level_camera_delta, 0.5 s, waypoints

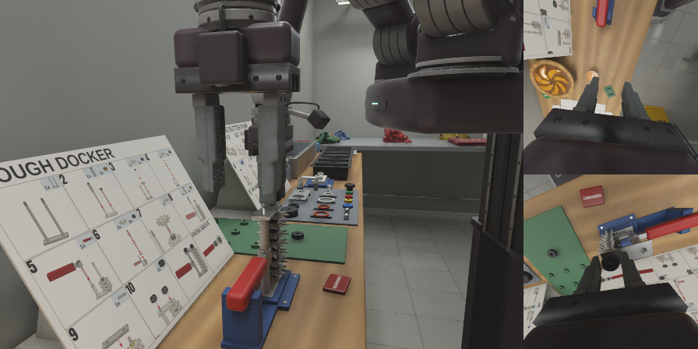R 16 156 607, 0 100 0, -38 0 -92, 37. L -18 63 306, 0 100 0, 96 0 -27, 42. Base. Camera 326, 0 19 98, 100 2 0

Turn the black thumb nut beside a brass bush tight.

R500500500501374501500 L500500500 B500500500
